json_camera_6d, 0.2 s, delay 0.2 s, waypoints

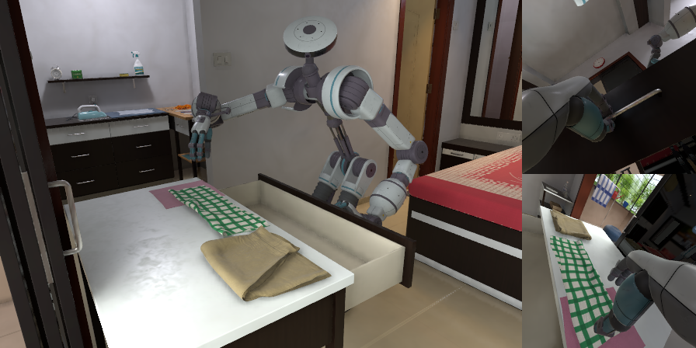R -242 -79 1508, 0 99 13, -21 13 -97, 90, tips 21 3 153, 30 113 154, 5 113 154. L 286 192 1541, -83 33 -44, 16 91 38, 0, tips 22 -54 150, 30 -69 154, 6 -68 154. Base. Camera 1394, -3 -95 -30
{"right": {"position": [-0.242, -0.079, 1.508], "rotation": [0.977, 0.029, -0.209, -0.211, 0.129, -0.969], "gripper": 0.090, "thumb": [0.021, 0.003, 0.153], "index": [0.030, 0.113, 0.154], "middle": [0.005, 0.113, 0.154]}, "left": {"position": [0.286, 0.192, 1.541], "rotation": [-0.529, -0.250, 0.811, 0.160, 0.909, 0.384], "gripper": 0.000, "thumb": [0.022, -0.054, 0.150], "index": [0.030, -0.069, 0.154], "middle": [0.006, -0.068, 0.154]}, "base": [0.000, 0.000, 0.000]}

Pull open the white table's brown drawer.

{"right": {"position": [-0.240, -0.081, 1.509], "rotation": [0.977, 0.035, -0.211, -0.213, 0.125, -0.969], "gripper": 0.090, "thumb": [0.021, 0.002, 0.153], "index": [0.030, 0.112, 0.154], "middle": [0.005, 0.113, 0.154]}, "left": {"position": [0.287, 0.190, 1.542], "rotation": [-0.530, -0.249, 0.811, 0.155, 0.912, 0.381], "gripper": 0.000, "thumb": [0.025, -0.078, 0.138], "index": [0.029, -0.049, 0.145], "middle": [0.006, -0.060, 0.149]}, "base": [0.000, 0.000, 0.001]}
